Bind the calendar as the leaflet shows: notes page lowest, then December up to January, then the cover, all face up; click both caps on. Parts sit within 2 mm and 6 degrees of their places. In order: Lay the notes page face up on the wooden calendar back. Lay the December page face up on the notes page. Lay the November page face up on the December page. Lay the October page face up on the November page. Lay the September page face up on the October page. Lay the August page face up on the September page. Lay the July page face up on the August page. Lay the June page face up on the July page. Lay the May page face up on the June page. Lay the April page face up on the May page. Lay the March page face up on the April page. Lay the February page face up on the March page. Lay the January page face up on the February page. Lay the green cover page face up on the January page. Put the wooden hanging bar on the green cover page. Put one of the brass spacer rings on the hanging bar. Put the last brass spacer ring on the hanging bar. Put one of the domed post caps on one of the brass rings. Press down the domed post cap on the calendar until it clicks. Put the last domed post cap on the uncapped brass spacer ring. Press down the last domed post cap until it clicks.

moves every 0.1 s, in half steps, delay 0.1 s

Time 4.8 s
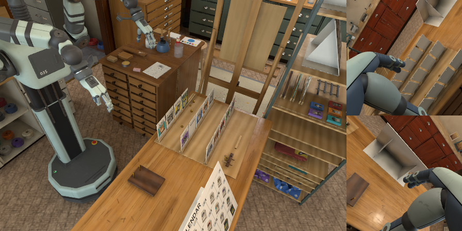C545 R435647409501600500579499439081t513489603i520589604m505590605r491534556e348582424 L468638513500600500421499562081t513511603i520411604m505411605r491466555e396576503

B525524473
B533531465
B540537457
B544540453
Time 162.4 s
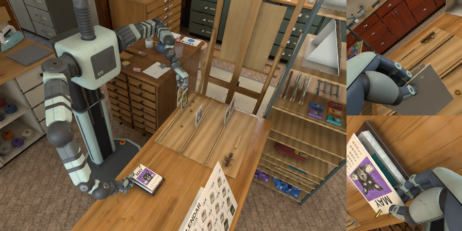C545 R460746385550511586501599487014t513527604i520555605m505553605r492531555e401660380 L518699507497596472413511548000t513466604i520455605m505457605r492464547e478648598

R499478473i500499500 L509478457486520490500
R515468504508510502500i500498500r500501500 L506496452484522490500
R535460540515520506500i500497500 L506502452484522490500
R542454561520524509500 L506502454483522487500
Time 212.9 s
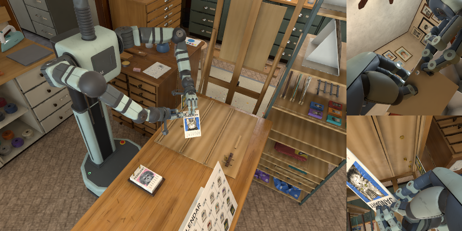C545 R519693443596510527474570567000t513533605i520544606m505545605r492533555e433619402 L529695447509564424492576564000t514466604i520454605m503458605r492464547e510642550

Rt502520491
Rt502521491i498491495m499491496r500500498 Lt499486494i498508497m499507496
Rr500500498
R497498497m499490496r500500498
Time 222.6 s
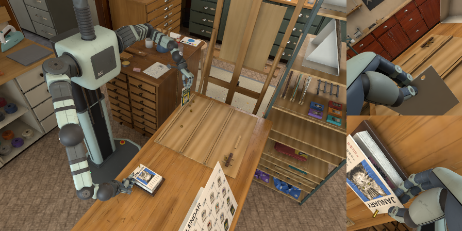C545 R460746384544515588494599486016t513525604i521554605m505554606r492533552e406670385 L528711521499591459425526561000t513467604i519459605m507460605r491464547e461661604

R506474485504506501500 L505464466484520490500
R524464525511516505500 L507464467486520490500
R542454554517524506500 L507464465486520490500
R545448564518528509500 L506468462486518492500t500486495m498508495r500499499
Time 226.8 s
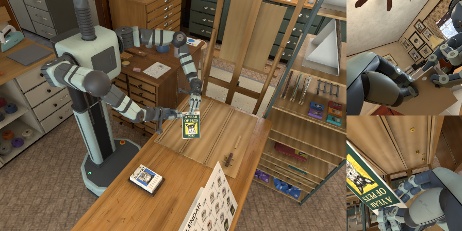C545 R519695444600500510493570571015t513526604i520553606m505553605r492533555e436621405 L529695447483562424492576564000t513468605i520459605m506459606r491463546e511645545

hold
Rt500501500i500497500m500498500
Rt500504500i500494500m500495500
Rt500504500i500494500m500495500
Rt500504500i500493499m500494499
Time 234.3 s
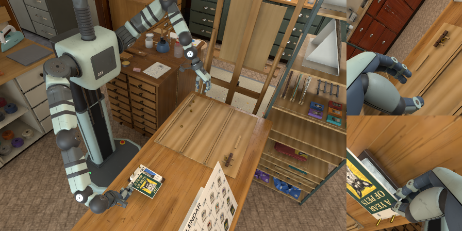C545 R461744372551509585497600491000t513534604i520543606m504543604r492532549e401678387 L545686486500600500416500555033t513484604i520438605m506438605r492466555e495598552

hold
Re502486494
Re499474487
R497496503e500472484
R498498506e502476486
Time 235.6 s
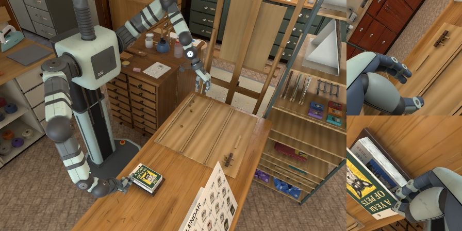C545 R460742385554515583492599487000t513534604i520543606m504543604r492532549e404653379 L545686486500600500416500555033t513484604i520438605m506438605r492466555e496598552

R496502514
R498504506
R499504504
R499502502
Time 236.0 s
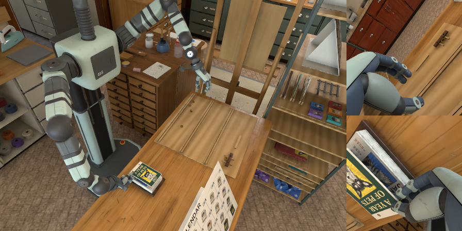C545 R460743387554515583492599487000t513534604i520543606m504543604r492532549e404652379 L545686486500600500416500555033t513484604i520438605m506438605r492466555e496598552

R499504502
R498506501
R498508501
R498510501
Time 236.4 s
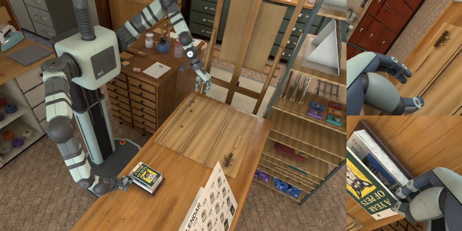C545 R460744387554515583492599487000t513534604i520543606m504543604r492532549e404653379 L545686486500600500416500555033t513484604i520438605m506438605r492466555e496598552

R499510502
R499508502
hold
hold
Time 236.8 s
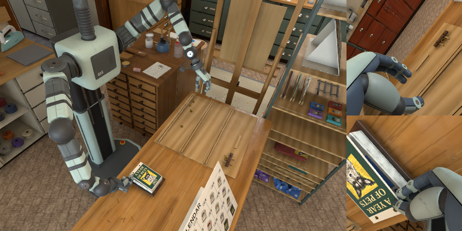C545 R460747387554515583492599487000t514538602i520543605m504541603r492532549e404656379 L545686486500600500416500555033t513484604i520438605m506438605r492466555e496598552

hold
hold
hold
hold
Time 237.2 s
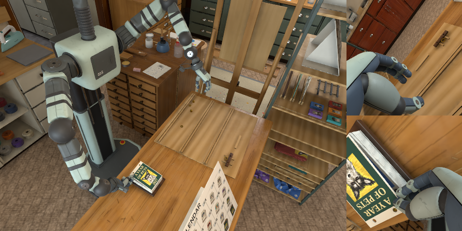C545 R460747387554515583493599487000t514540602i520543606m504541604r492532549e404656379 L545686486500600500416500555033t513484604i520438605m506438605r492466555e496598552

hold
hold
hold
hold
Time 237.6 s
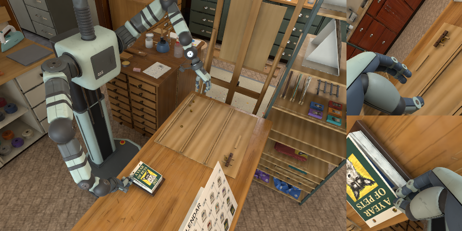C545 R460747387554515583493599487000t514540602i520544606m504542604r492532549e404656379 L545686486500600500416500555033t513484604i520438605m506438605r492466555e496598552

hold
hold
Ri497491497
hold
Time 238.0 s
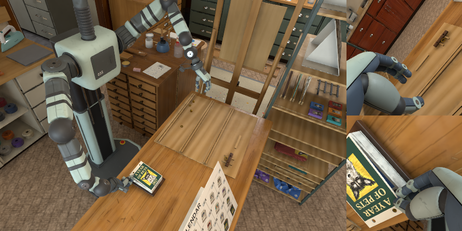C545 R460747387554515583492599487000t514540602i520543606m504542604r492532549e404656379 L545686486500600500416500555033t513484604i520438605m506438605r492466555e496598552

hold
hold
hold
hold
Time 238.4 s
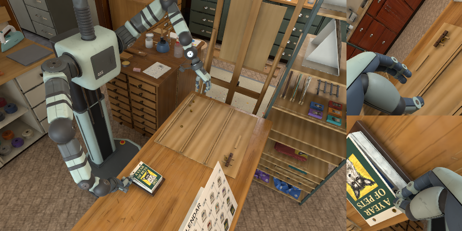C545 R460747387554515583493599487000t515540602i520543606m504542604r492532549e404656379 L545686486500600500416500555033t513484604i520438605m506438605r492466555e496598552

hold
hold
hold
hold
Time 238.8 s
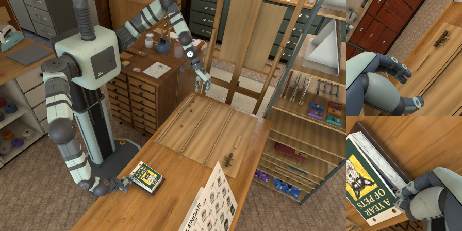C545 R460747387554515583493599487000t515540602i520544606m504542604r492532549e404656379 L545686486500600500416500555033t513484604i520438605m506438605r492466555e496598552

Ri497491497
hold
hold
hold
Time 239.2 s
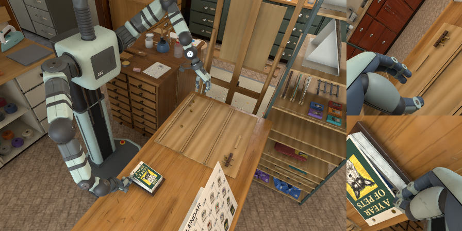C545 R460747387554515583492599487000t515540602i518543606m504541604r492532549e404656379 L545686486500600500416500555033t513484604i520438605m506438605r492466555e496598552

hold
hold
hold
hold
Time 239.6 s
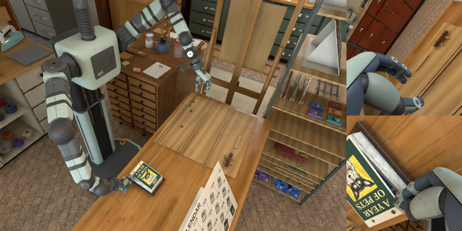C545 R460747387554515583492599487000t515539602i518543606m504541604r492532549e404656379 L545686486500600500416500555033t513484604i520438605m506438605r492466555e496598552

R498498499
R496498499
R496498499
R495498497
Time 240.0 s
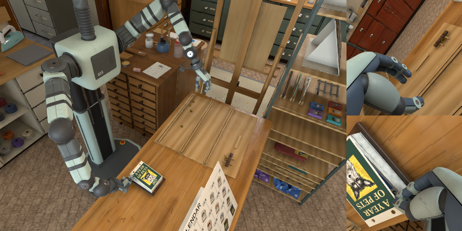C545 R460747386554515583492599487000t515539602i518543606m504542604r492532549e404656379 L545686486500600500416500555033t513484604i520438605m506438605r492466555e496598552

R493496494
R494496492
R492494492
R490494489
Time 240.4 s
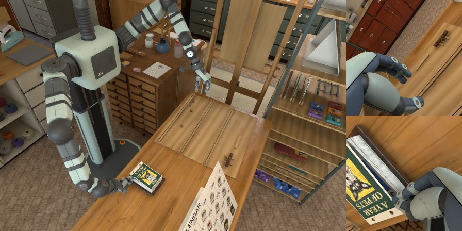C545 R459746385554515583493599487000t513540602i518542605m504541603r492532549e403656379 L545686486500600500416500555033t513484604i520438605m506438605r492466555e496598552

R489490487
R486486482
R488486484
hold
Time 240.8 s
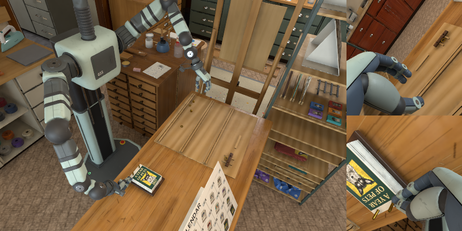C545 R457744381554515583492599487000t512540602i518542606m504541603r492532549e402655378 L545686486500600500416500555033t513484604i520438605m506438605r492466555e496598552

R498496499
hold
Rt502503499i499495498m501502501r500501503
R493478494t500489503i502506500m501509503r500502506
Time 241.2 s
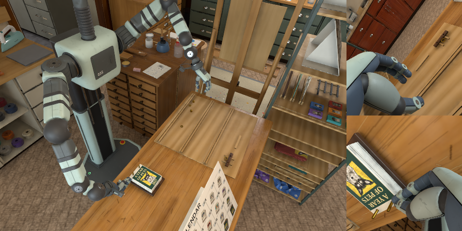C545 R457744381554515583492599487000t512540602i518542606m504541603r492532549e401655378 L545686486500600500416500555033t513484604i520438605m506438605r492466555e496598552

R486452484t500485502i502507499m500512502
R495434503493500504500i502511501m500511502
R508430539482500512500i501508500
R519430569473500516500m500502500
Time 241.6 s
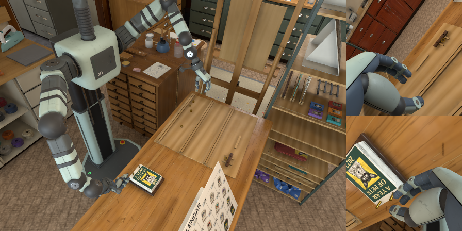C545 R456734380554519582490598484013t512527604i520551606m505552606r492534555e400646377 L545686486500600500416500555033t513484604i520438605m506438605r492466555e496598552

R523432585470500519500
R526434591470498521500t500500501
R526438591469498523500i500499500m501499500
R524440589470500521500
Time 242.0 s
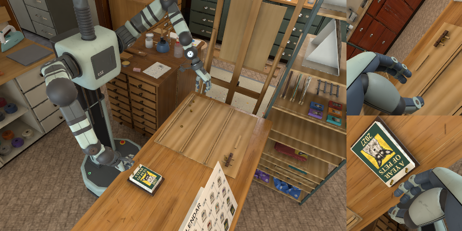C545 R461721398549544575477590463016t512525604i520553605m505553605r492534555e413616387 L545686486500600500416500555033t513484604i520438605m506438605r492466555e496598552

R524438591470500519500
R526438591470498519500
R528438592470498521500
R528440592470500521500
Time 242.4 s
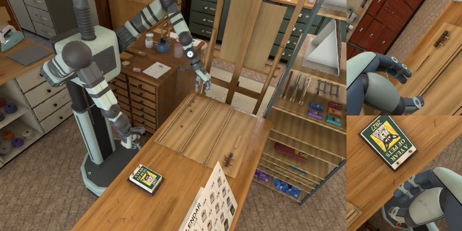C545 R466709416541566563465575444015t512525605i520552605m506552605r492534555e424596409 L545686486500600500416500555033t513484604i520438605m506438605r492466555e496598552

R526440591470500519500
R522446582475500518500e504470604
R518458565479500515500e499486558
R512472540487500509500e498496522
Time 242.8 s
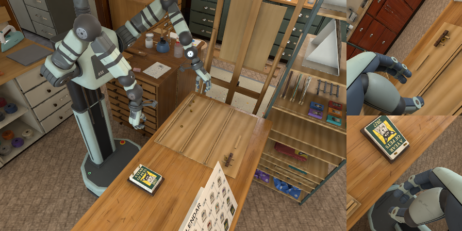C545 R471698434531583547456556430015t512525605i520552605m506552605r492534555e427586436 L545686487500600500416500555033t513484604i520438605m506438605r492466555e496598552

R504486516e500500506
Re502502501
R496500499500500500500
hold
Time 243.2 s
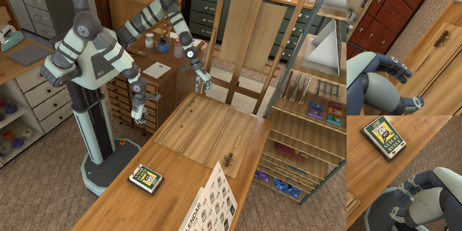C545 R472696437528585544454552428015t512525605i520552605m506552605r492534555e426585440 L545686486500600500416500555033t513484604i520438605m506438605r492466555e496598551

hold
hold
hold
R497500495
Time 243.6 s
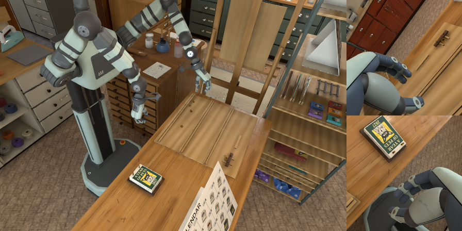C545 R472696438528586543454552428015t512525605i520552605m506552605r492534555e426585440 L545686487500600500416500555033t513484604i520438605m506438605r492466555e495598552

R497500495
hold
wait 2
B500500496
R496500499 B501501489
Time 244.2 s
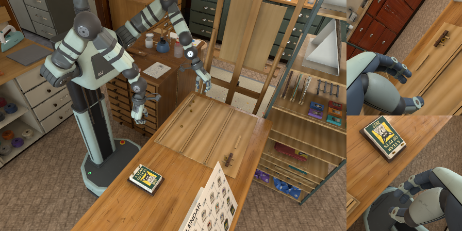C545 R472696437528586543454552428015t512525605i520552605m506552605r492534555e426585440 L545686487500600500416500555033t513484604i520438605m506438605r492466555e496598552

B502501479
B503502470
B504502462
B505503454
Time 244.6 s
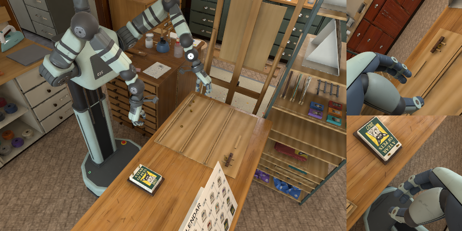C545 R469696433531586542450552431015t512525605i520552605m506552605r492534555e423585438 L545686478500600500420500559033t513484604i520438605m506438605r492466555e499598546

B506503447
B507503440
B507503433
B507504429
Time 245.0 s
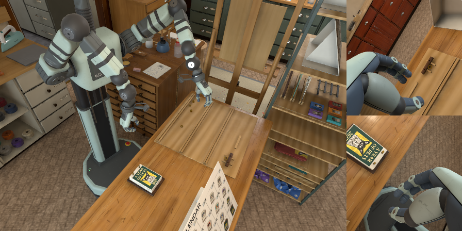C545 R461696422537586536440552439015t512525605i520552605m506552605r492534555e416585433 L542686455500600500430500571033t513484604i520438605m506438605r492466555e507598528

B508504425
B509504421
B509504417
B509504416
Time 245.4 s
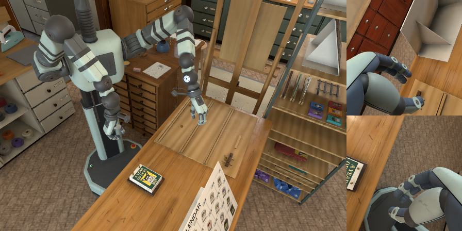C545 R445696408544586528428552454015t512525605i520552605m506552605r492534555e404585429 L532686423500600500447500585033t513484604i520438605m506438605r492466555e514598502

B509504416
B509504416
B508504419
B508504421
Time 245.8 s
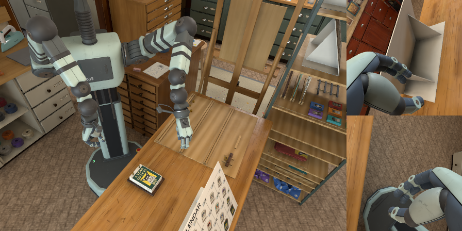C545 R424696397549586516419552473015t512525605i520552605m506552605r492534555e390585428 L512686390500600500470500595033t513484604i520438605m506438605r492466555e515598472

B508504424
B508504429
B507504435
B506504441
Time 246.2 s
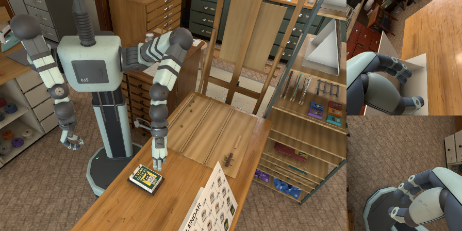C545 R404696393552585504415552492015t512525605i520552605m506552605r492534555e378585430 L488686366500600500492500600033t513484604i520438605m506438605r492466555e509598445

B505503447
B505502455
B504502464
B503502472
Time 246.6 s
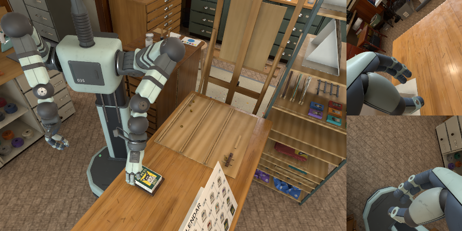C545 R389696392552586496415552505015t512525605i520552605m506552605r492534555e369585433 L468686352500600500508500600033t513484604i520438605m506438605r492466555e501598427

B502501480
B501500489
hold
hold
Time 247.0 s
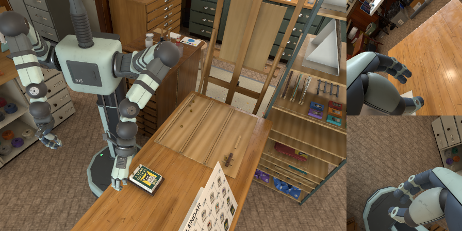C545 R383696392551586493415552511015t512525605i520552605m506552605r492534555e366585435 L459686347500600500514500599033t513484604i520438605m506438605r492466555e497598420

hold
hold
hold
hold
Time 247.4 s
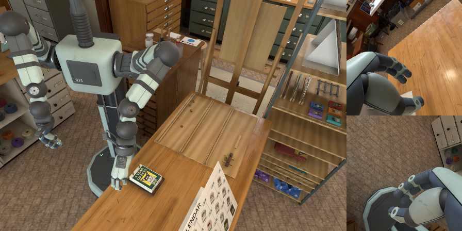C545 R383696393551586493415552511015t512525605i520552605m506552605r492534555e366585435 L459686347500600500514500599033t513484604i520438605m506438605r492466555e497598420

L519506515500494500500t500498500i500502500m500502500
L542516530500488500500t500496500i500501500
L565526544500482500500t500499500m500501500
L581534554500478500500t500499500
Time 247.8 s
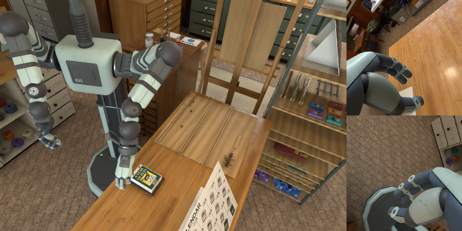C545 R383696392551585493415552511015t512525605i520552605m506552605r492534555e366585435 L463688350500600500510500600030t513482604i520439605m506439605r492466555e500599422

L590538559500478500500t500494499i500503500m500503499r500500499
L589536556500478500500t499500500i500500501m500501500r500500501
L587536556500476500500t500498500i500501500m500501500r500500501
L586536558501476498500t500503501m500499501
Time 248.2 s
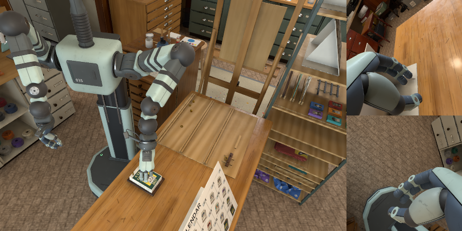C545 R384696393551586493415552511015t512525605i520552605m506552605r492534555e366585435 L482696361499600500494500600025t513479604i520440605m506441605r492466555e513604432

L586538558501476498500e542528554
L584538557501478498500t500502500e518500542
L586536558500476500500e494472523
L588536558500476500500e482464506
